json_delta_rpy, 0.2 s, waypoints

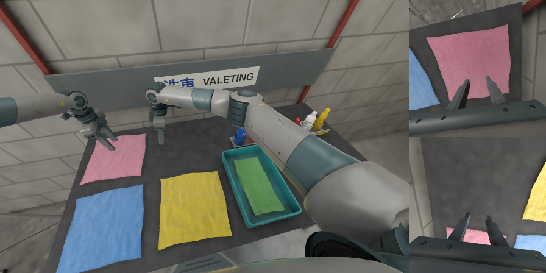R 693 88 86, 0 13 -99, -100 4 0, 47. L 703 322 87, -1 -14 -99, 100 -4 0, 47. Base. Head -12 48. Camera 135 -14 685, 65 -14 -75, -21 -98 0

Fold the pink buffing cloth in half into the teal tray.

{"right": {"position": {"x": 0.0, "y": -0.1, "z": 0.1}}, "left": {"position": {"x": 0.0, "y": -0.1, "z": 0.1}}, "base": {"forward": -2.5, "left": 51.2, "turn_left": 0.0}}
